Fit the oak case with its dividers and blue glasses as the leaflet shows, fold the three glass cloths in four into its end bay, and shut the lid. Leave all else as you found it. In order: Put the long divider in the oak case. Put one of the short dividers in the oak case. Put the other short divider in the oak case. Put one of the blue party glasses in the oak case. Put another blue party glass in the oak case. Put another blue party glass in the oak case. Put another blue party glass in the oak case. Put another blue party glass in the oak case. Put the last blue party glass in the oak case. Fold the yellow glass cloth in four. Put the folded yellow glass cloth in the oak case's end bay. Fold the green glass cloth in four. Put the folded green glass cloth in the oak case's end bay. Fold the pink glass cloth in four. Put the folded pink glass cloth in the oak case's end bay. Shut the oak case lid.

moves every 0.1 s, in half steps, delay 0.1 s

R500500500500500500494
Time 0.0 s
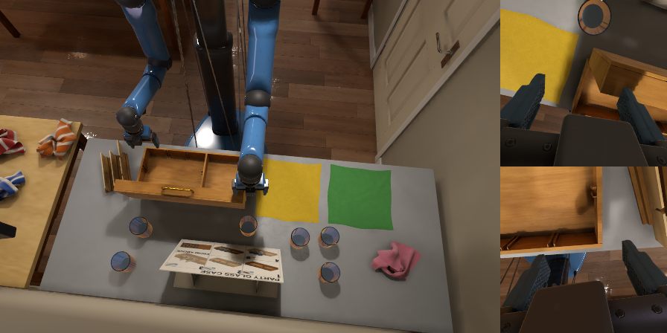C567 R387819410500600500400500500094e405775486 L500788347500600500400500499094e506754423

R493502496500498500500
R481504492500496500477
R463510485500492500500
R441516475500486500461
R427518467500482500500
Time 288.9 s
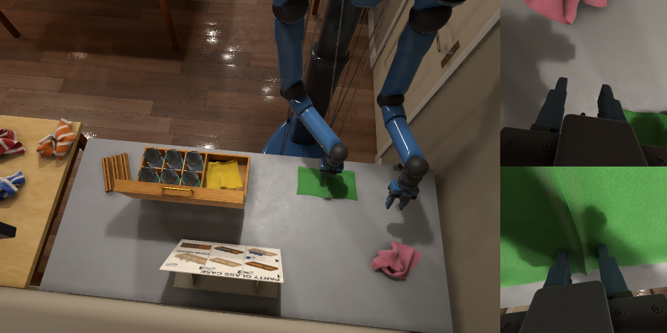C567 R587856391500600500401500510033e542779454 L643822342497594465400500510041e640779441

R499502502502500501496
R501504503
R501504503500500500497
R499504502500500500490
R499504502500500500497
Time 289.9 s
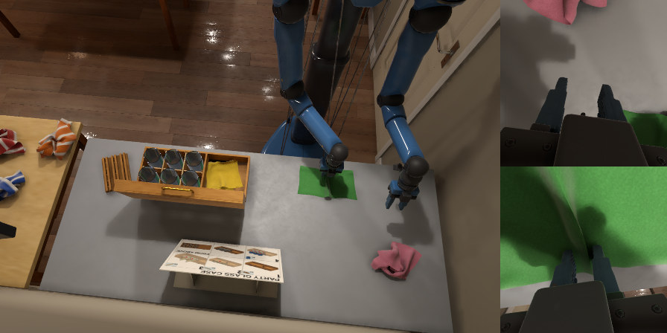C567 R587856391500600500401500510025e542779454 L643822342497594465400500510041e640779441

hold
R499504502502500501497
hold
R499504502500500500497
hold
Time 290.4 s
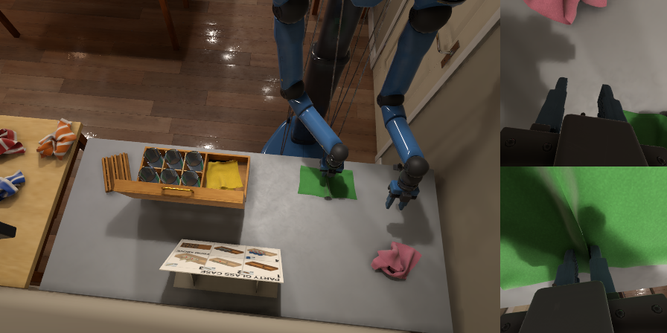C567 R587856391500600500401500511017e542779454 L643822342497594465400500510041e640779441

hold
R499504502500500500495
hold
R499504502500500500495
hold
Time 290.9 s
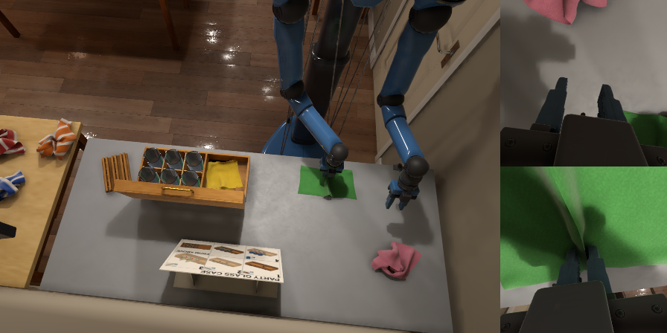C567 R587856391500600500401500511009e542779454 L643822342497594465400500510041e640779441

R499502502502500501497
R499504502
hold
hold
hold
R499504502500498500490
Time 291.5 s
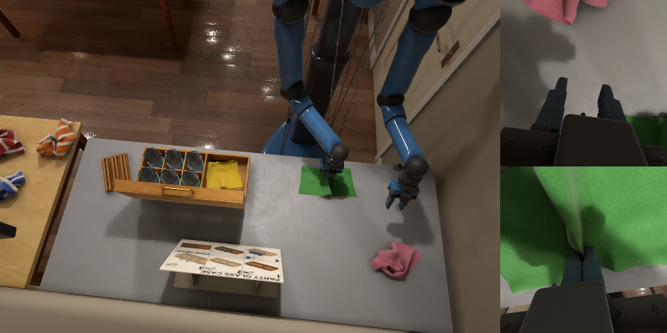C567 R587856391500600500401500511006e542779454 L643822342497594465400500510041e640779441

hold
R499504502500500500500
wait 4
R499502502
R499500502
R499496502
R499490502
R500484500
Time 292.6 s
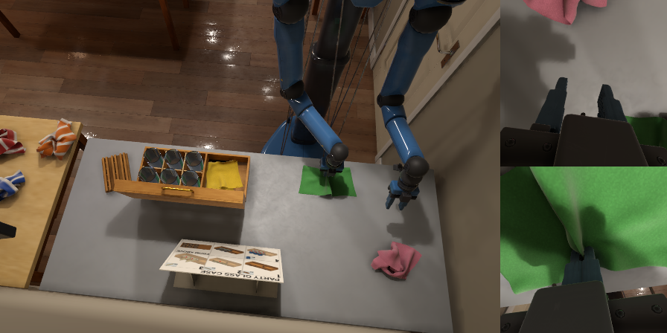C567 R587855391500600500401500510004e542779455 L643822342497594465400500510041e640779441

R500482500
R498478499
R498474499
R500470500
R498466499
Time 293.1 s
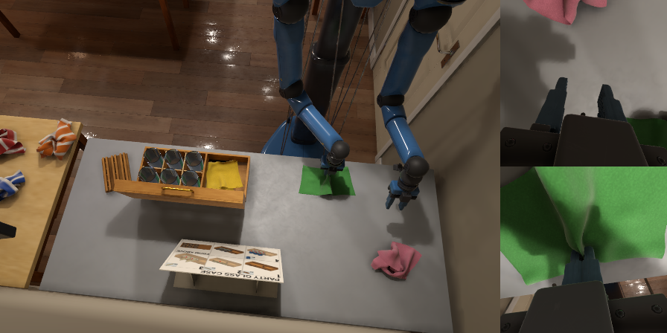C567 R587849391500600500401500510004e541779455 L643822342497594465400500510041e640779441

R498462499
R498460499
R496458498
R495458497
R492458498
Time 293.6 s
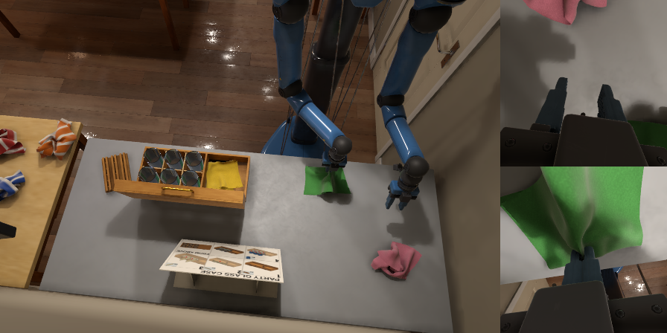C567 R586838391500600500401500510004e540779456 L643822342497594465400500510041e640779441

R488460498
R483464498
R478466495
R473468495
R471470496
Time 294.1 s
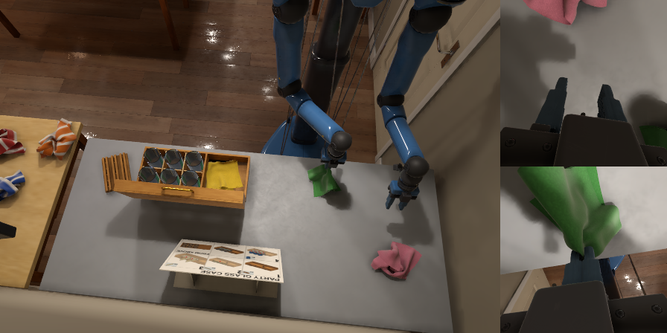C567 R582828389500600500401500510004e539779457 L643822342497594465400500510041e640779441

R469470495
R466472495
R466474495
R466478495
R464484499
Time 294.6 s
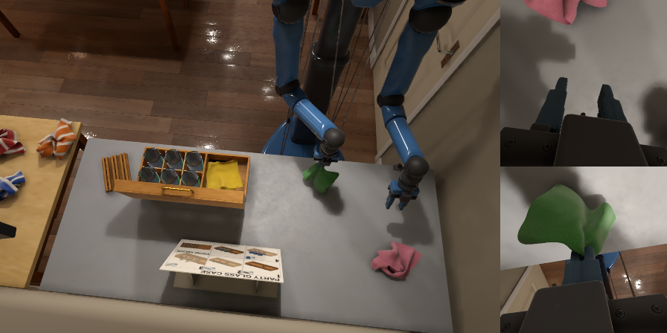C567 R573820388500600500401500510004e537780458 L643822342497594465400500510041e640779441

R461490501
R458494502
R456498501
R456500501
R456500501
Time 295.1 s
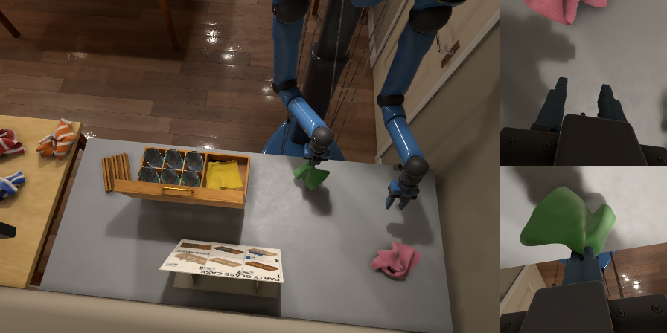C567 R561819389500600500401500510004e534780461 L643822342497594465400500510041e640779441

R456498501
R456498501
R456500501
R458500502
R458498502
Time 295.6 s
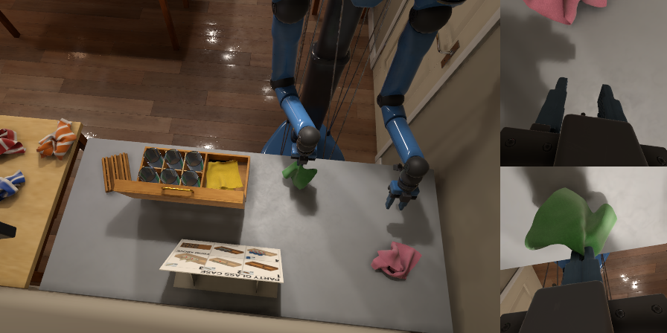C567 R549819389500600500401500510004e532780465 L643822342497594465400500510041e640779441

R458498502
R462500502
R465500502
R470498502
R474498502
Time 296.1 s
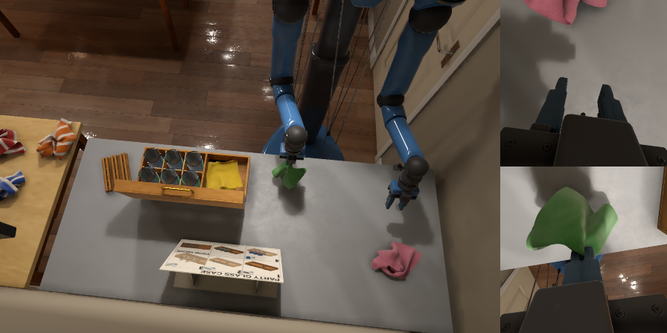C567 R539818390500600500401500510004e531781467 L643822342497594465400500510041e640779441

R477500501
R479500500
R484500500
R488498501
R493498501
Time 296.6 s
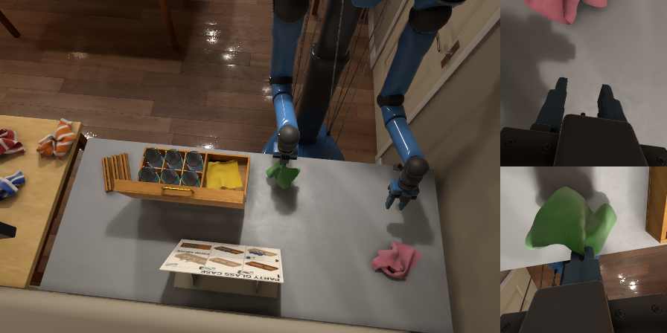C567 R533818390500600500401500510004e531781467 L643822342497594465400500510041e640779441

R496500500
R497500501
hold
hold
hold
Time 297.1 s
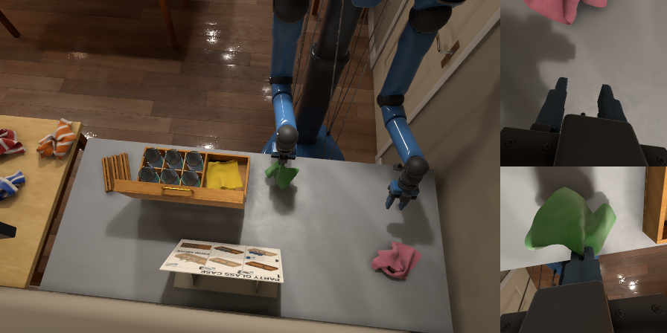C567 R532818390500600500401500510004e531781467 L643822342497594465400500510041e640779441

hold
R497500501
R496500500
R491500500
R486500501
R480500503
R478500504
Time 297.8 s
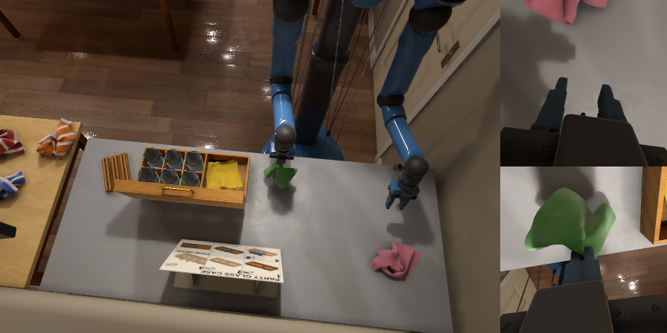C567 R530818390500600500401500510004e531781467 L643822342497594465400500510041e640779441

R473502504
R467502503
R462502502
R460504503
R459504505
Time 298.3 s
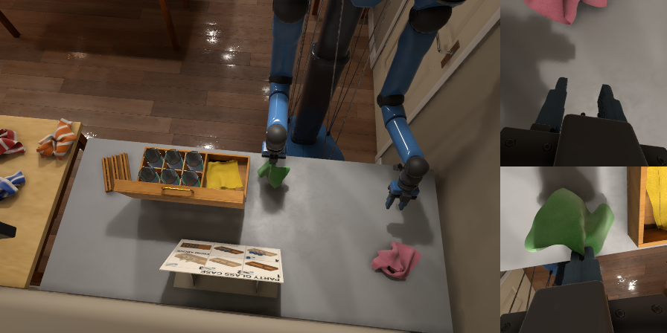C567 R521819391500600500401500510004e531781468 L643822342497594465400500510041e640779441

R459502505
R459502505
R459504505
R460506503
R460506503
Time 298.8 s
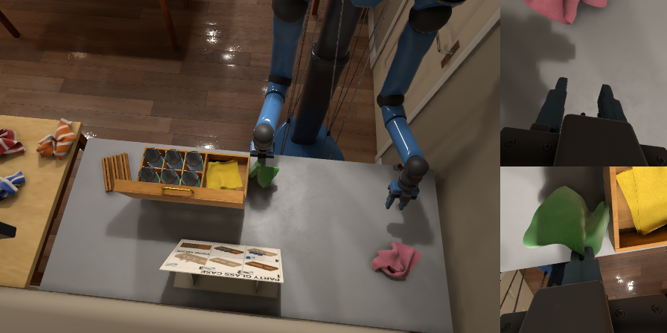C567 R509820392500600500401500510004e531781467 L643822342497594465400500510041e640779441

R460508503
R460510503
R459510505
R459510505
R460510503
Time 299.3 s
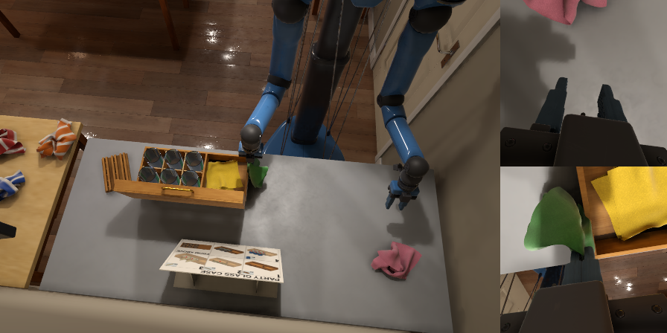C567 R498823393500600500401500510004e529780465 L643822342497594465400500510041e640779441

R461510504
R461512504
R461514504
R460514503
R461514504500500500500
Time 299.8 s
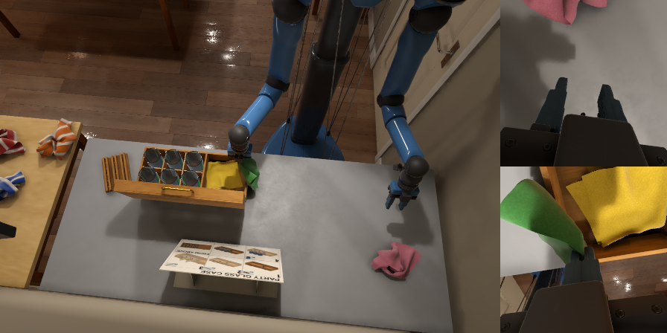C567 R487827395500600500401500510004e527780462 L643822342497594465400500510041e640779441

R464512503
R469512504
R471510503
R476508503
R481506501
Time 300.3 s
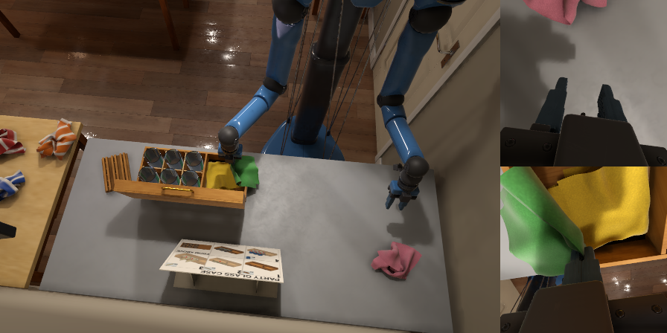C567 R478830395500600500401500510004e524780460 L643822342497594465400500510041e640779441

R486506501
R490504501
R495502502
hold
hold
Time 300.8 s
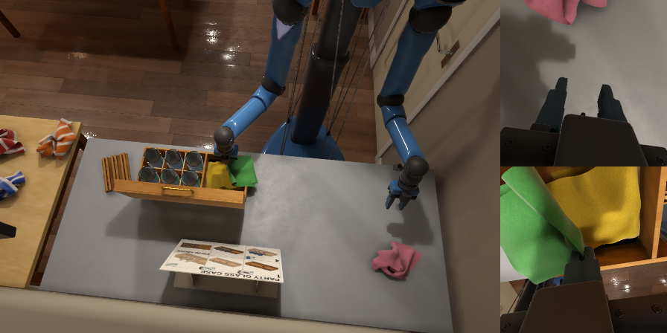C567 R475831396500600500401500510004e523780459 L643822342497594465400500510041e640779441

hold
hold
hold
hold
R496500500
R492502498500504500500
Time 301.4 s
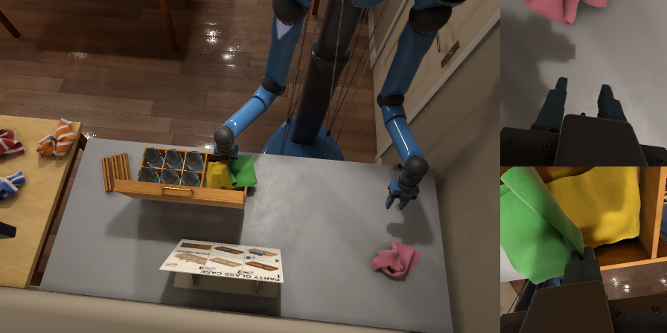C567 R475831396500600500401500510004e523780459 L643822342497594465400500510041e640779441

R486506497500508500500
R480510496500510500500
R474514493500510500500
R470516493500512500500
R469518495500512500500
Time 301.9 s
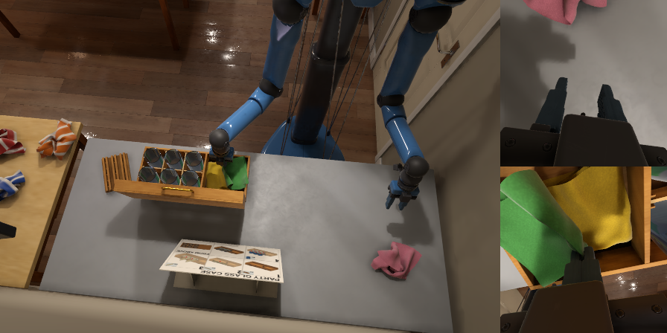C567 R469835394500600500402500519004e520779455 L643822342497594465400500510041e640779441

R471520496500510500500
R474520497499510502500
R476522498499508502500
R479526500500506500500
R484526500500504500500
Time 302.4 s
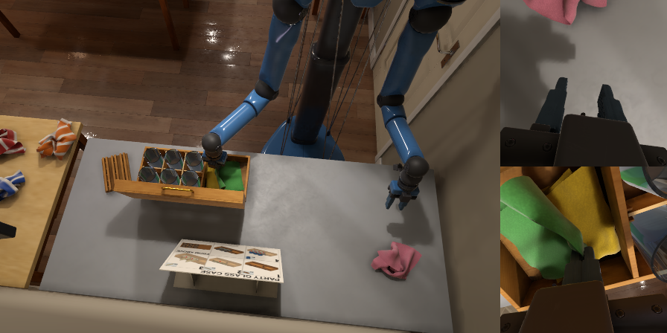C567 R462841394500600500404500527004e516778452 L643822342497594465400500510041e640779441

R488526501
R492524502500502500500
R496516503
R499510502
hold
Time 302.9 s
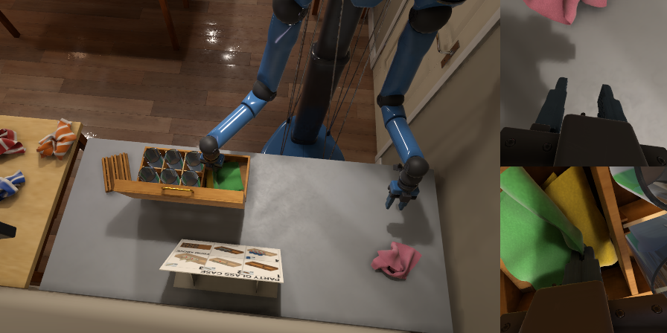C567 R460847394500600500404500528004e514777451 L643822342497594465400500510041e640779441

hold
hold
R500500500500500500520
hold
hold
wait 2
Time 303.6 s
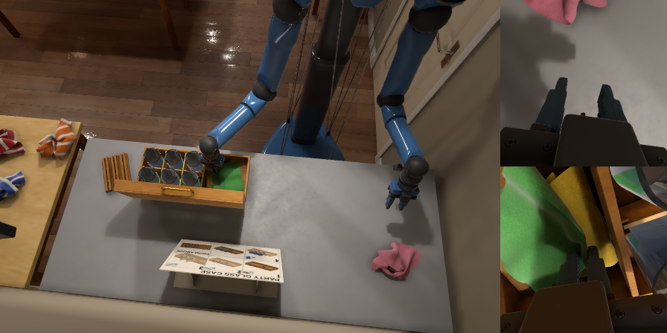C567 R460847394500600500404500528024e514777451 L643822342497594465400500510041e640779441

hold
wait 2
R500494500
R500488500
R502476501
R503466499
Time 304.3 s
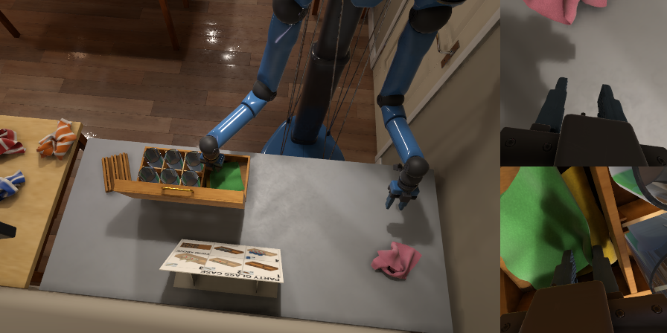C567 R460844394500600500404500528024e514777452 L643822342497594465400500510041e640779441

R507454499
R512446499500500500503
R521440500
R530442498500498500500
R544456494500494500500
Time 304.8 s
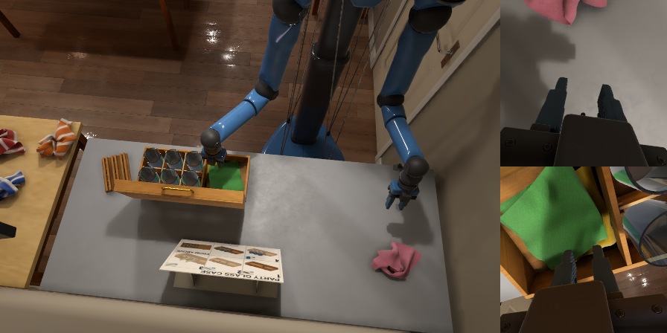C567 R464829394500600500404500528027e517778453 L643822342497594465400500510041e640779441

R559476491500492500500
R571490491500490500500
R576494489501488498503
R579496488501486498500
R578498490500486500500
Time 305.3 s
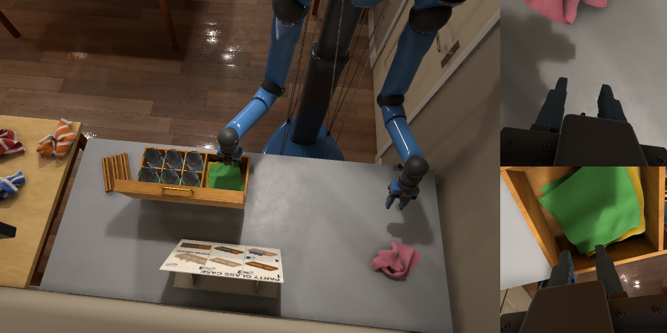C567 R484826390500600500402500518030e524780458 L643822342497594465400500510041e640779441

R576498489498486499500
R576498489499488497500
R577496487501488498500
R579496488500486500503
R578498490498486499500
